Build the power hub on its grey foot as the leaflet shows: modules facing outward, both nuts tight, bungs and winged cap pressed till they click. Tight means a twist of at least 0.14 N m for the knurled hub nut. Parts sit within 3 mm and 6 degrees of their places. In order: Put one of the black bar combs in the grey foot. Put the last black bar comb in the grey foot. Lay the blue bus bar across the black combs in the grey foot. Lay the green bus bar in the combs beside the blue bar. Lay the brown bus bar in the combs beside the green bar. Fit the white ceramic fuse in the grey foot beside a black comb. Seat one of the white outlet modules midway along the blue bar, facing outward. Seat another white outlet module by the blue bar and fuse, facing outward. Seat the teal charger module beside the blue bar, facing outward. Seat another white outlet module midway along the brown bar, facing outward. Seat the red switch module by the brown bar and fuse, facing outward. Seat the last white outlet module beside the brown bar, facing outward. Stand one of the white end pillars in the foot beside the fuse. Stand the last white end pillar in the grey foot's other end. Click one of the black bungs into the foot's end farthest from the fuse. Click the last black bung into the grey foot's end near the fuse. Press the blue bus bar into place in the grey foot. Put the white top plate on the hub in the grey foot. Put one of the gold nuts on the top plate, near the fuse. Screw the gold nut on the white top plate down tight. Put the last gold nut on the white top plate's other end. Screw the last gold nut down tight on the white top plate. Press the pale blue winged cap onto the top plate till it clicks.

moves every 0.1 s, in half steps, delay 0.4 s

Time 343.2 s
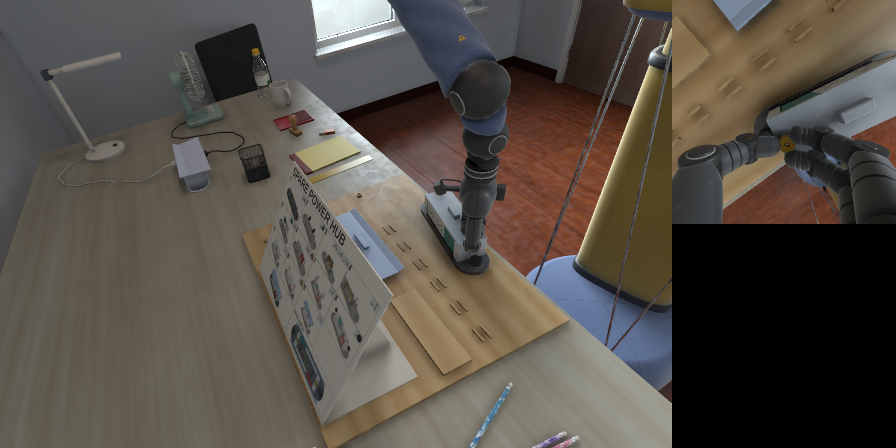C540 R553657408503600505547494588006t500484658i515515660m485511660e512513486

R503498504500604500500
R503498504500604500500
R503498504500604500500e504528540
R505498503500604500500
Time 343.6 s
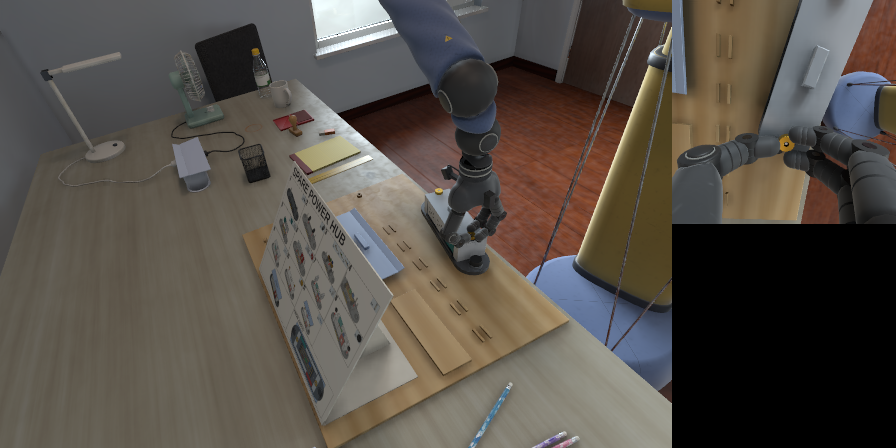C540 R552657408506600502595494530006t500484658i515514659m485510659e512519495

R505498503500602500500t500506497
R505498503500604500500e507526529
R507498503500602500500
R506496501500600502500
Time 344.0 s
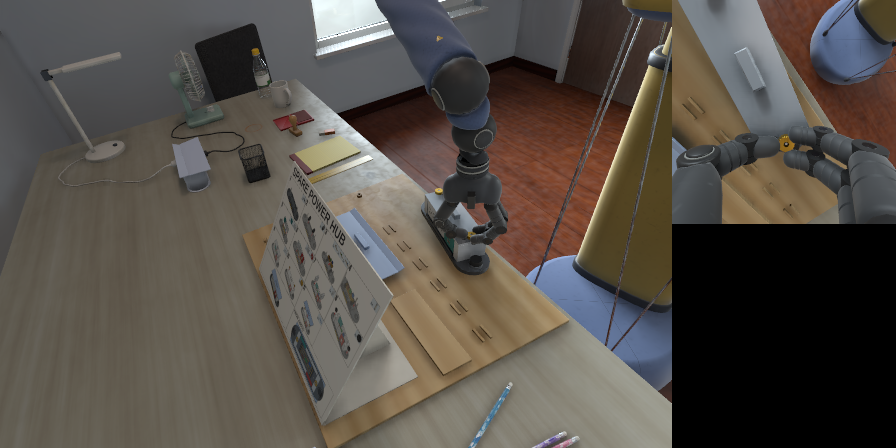C540 R552657409506600498590494457006t500484658i515514659m485510660e513525502

R506496501500598502500e507524515
R508498501500598500500
R508498499500598500500
R508498499500598500500e509522503
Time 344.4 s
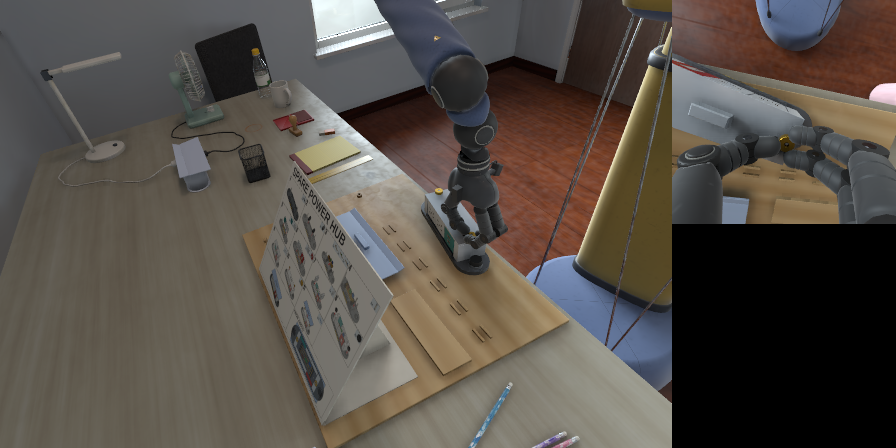C540 R552657409503600495538494408006t500484658i515515659m485510660e515530507

R506498497500596502500e506518497
R506496497500594502500
R506498497500594500500
R506498497500580500500e507518495
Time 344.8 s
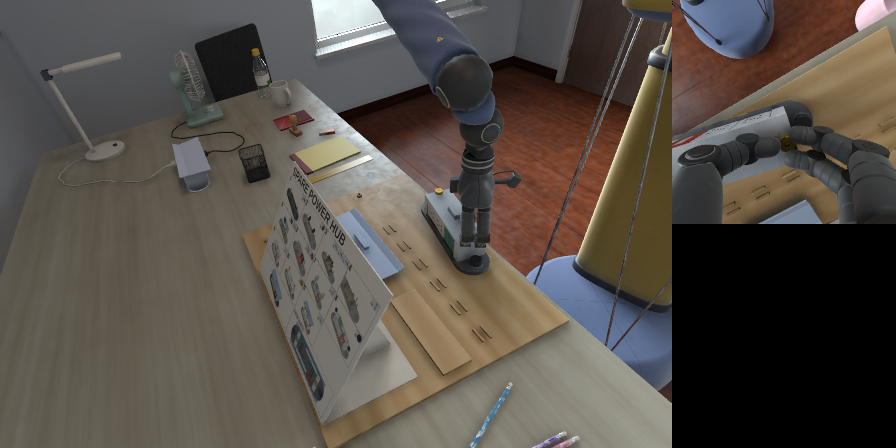C540 R553657409499600495469495405006t500485658i515515659m485511660e516535509

R504498497500546502500
hold
hold
Rt500504498i500497499m500498500
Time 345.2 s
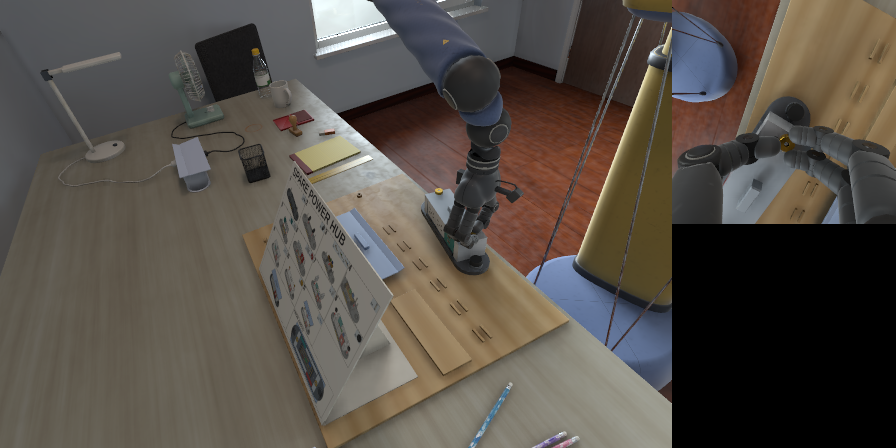C540 R553657409496600496418495443006t500485658i515515659m485511660e518539508

Rt500502499i500499500m500499500
Rt500499500i500501500m500501500
Rt500498500i500502500m500502500
Rt500497500i500503500m500503500
Rt500496500i500504500m500504500
Rm500504500
Rt500497500i500501500
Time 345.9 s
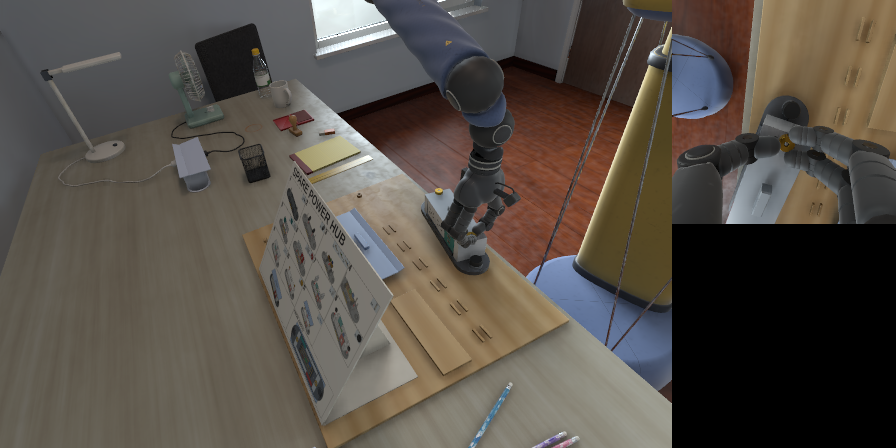C540 R553657409495600497414494449008t500483658i515515660m485512660e518539507

Rm500501500
hold
R502496500500498500500
R502494500500468500500
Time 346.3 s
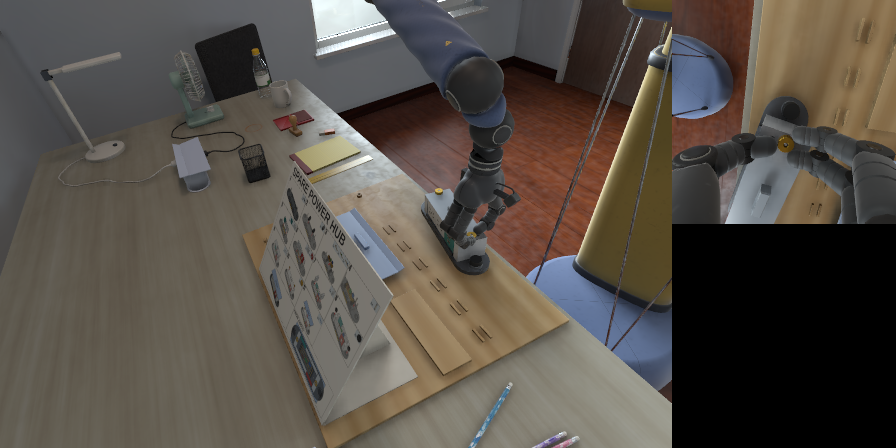C540 R553657409495600497414494449015t500480658i515519660m485516660e518539507

R502492500500432500500m500501500e494482511
R500494502500410500500t500501500m500503499e492476511
R500496502500406500500t500501501m500503500
R500496500500406500500
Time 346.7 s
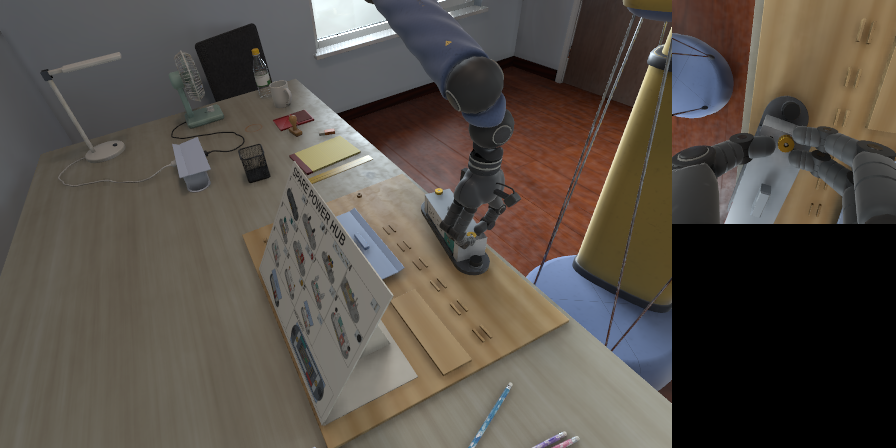C540 R553657409496600496419494442017t500479658i515519660m485516660e517539507

R500496500500404500500e492478503
R500496500500404500500
R500496498500402500500
R502498498500402500500e492476491
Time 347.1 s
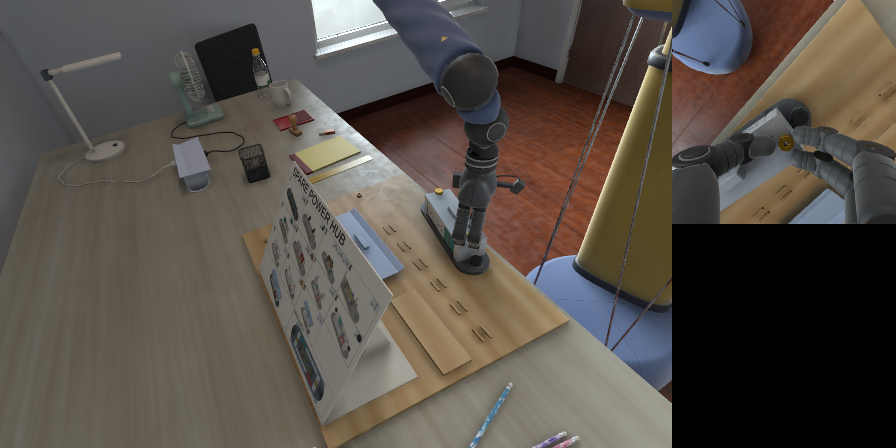C540 R553656409499600495472494404017t500479659i515519660m485519660e516535508

R502498498500402500500
R502496498500400500500
R502496498500398500500e495476479
R502496498500398500500
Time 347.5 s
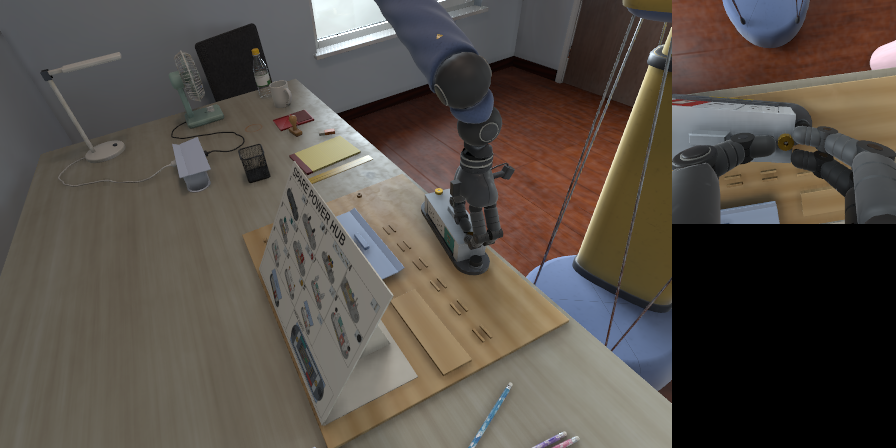C540 R553656409503600495540494409017t500479659i515519660m485519660e514530507

R502498498500398500500
R504498497500396500500e495472466
R503496495500394502500
R503496495500394502500
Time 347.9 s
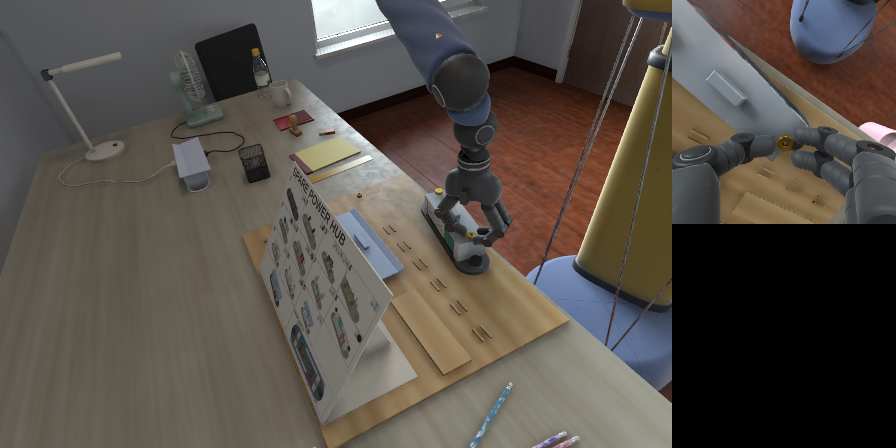C540 R553656409506600498591494459017t500479659i515519660m485519660e513524502

R506498497502394502500
R504496499502392500500e498468460
R504496499500394500500
R504496497500394500500
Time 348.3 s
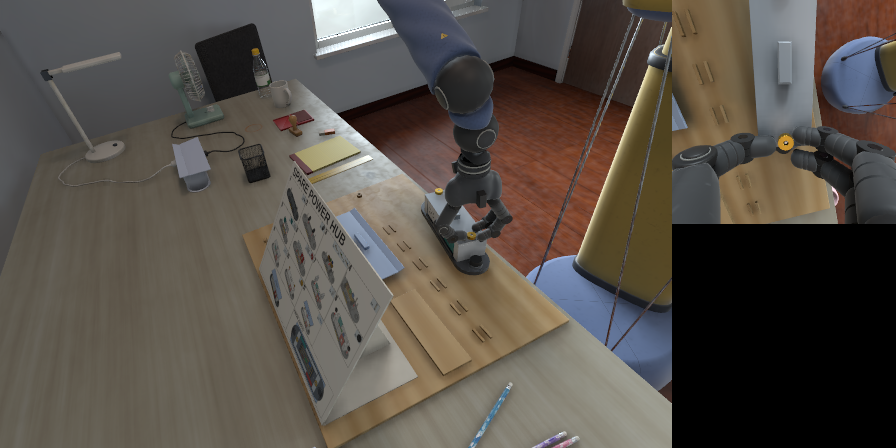C540 R553656408506600502594494533017t500479659i515519660m485519660e512519495

R506498499500394502500e500470464
R506498499500394502500
R506496499500394500500
R506498499500394500500e500470476
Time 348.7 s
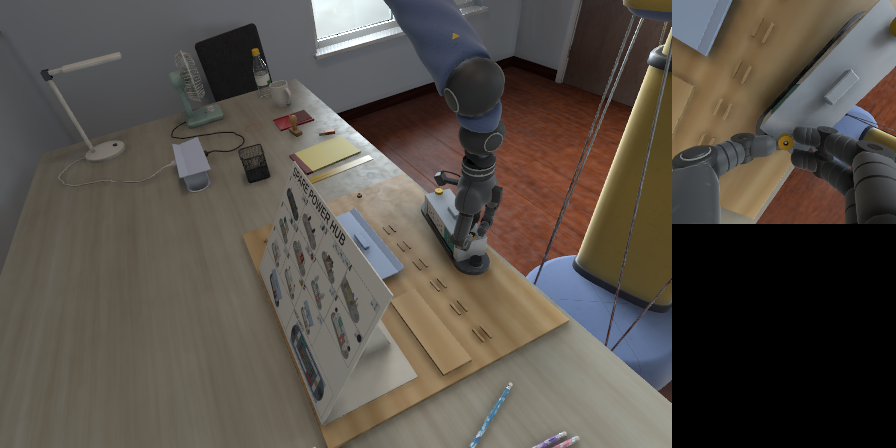C540 R553656408503600506544494589017t500479659i515519660m485519660e512513487

R504498501500394500500
R504500501500394500500
R504500501500396500500e501470482
R504500501500414500500
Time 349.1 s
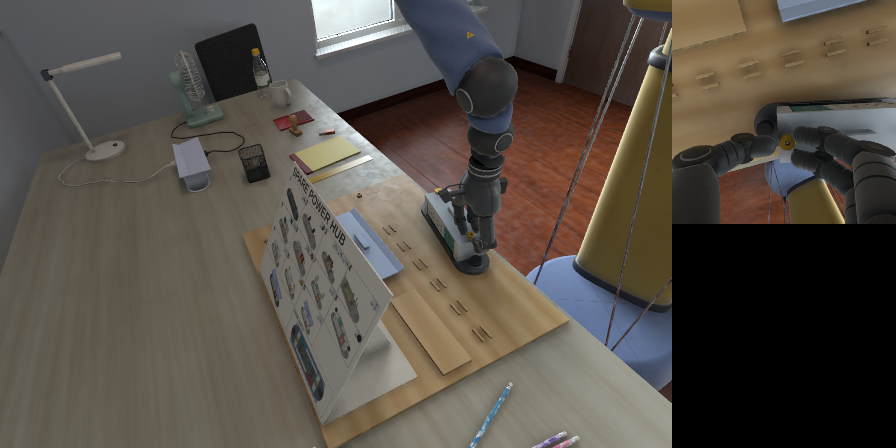C540 R553656408498600506470494595017t500479659i515519660m485519660e512506480

R504498501500452500500
hold
hold
hold
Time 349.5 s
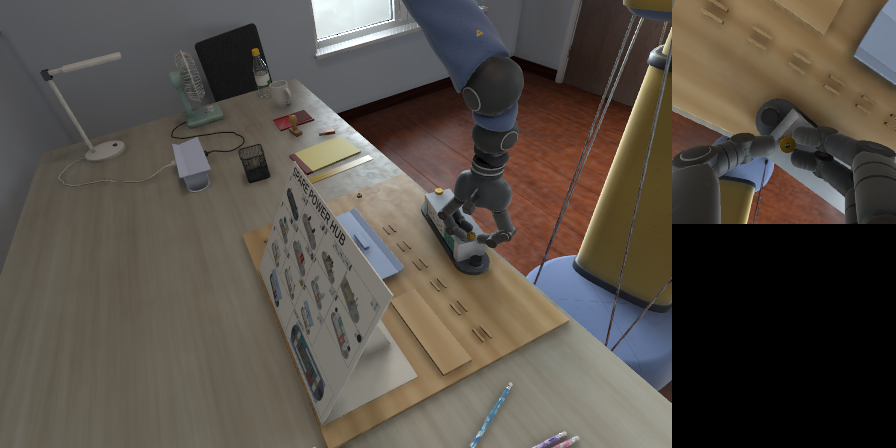C540 R553657408495600503415494552017t500479659i515519660m485519660e512500475

Rt500505500i500496500m500495500
hold
Rt500505500i500496501m500495500
Rt500504500i500495501m500500499
